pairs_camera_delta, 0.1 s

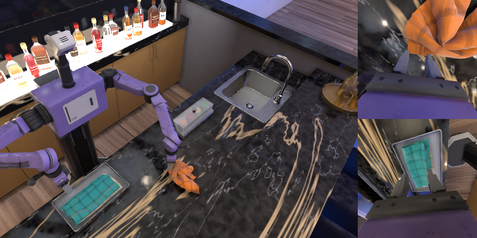R -499 302 1117, 7 70 71, -71 -46 53, 50. L -52 251 1420, -9 67 74, 9 74 -67, 43. Base. Camera 1261, 8 -68 -73

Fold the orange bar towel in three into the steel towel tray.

R: position x=+0 y=+0 z=+0 | L: position x=-2 y=+17 z=+18 rotation rx=-0.1 ry=+0.0 rz=-0.1 | base forward=+0 left=+0 turn_left=+0.0
